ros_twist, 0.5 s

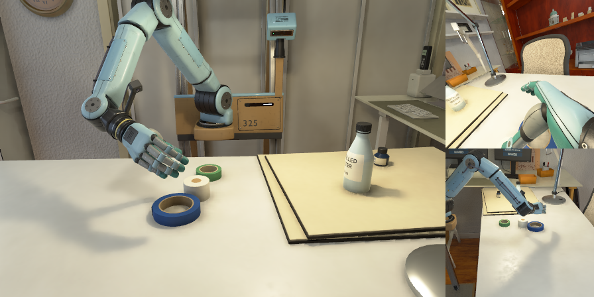R 816 -110 134, -10 81 -58, 96 23 17, 96, tips 15 -18 120, 21 111 121, 4 115 120, -12 115 116, -27 109 99. Camera 1497 8 401, -94 -3 -34, -2 100 -3

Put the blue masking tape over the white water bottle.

twist: {linear: {x: 0.024, y: -0.017, z: -0.135}, angular: {x: 0.00, y: -0.02, z: 0.21}}
gripper: {position: 0.096}
thumb: {thumb_x: 0.005, thumb_y: -0.003, thumb_z: -0.002}
index: {index_x: 0.000, index_y: 0.004, index_z: 0.000}
middle: {middle_x: 0.000, middle_y: 0.000, middle_z: 0.000}
ring: {ring_x: 0.000, ring_y: 0.000, ring_z: 0.000}
little: {little_x: -0.001, little_y: 0.001, little_z: -0.002}
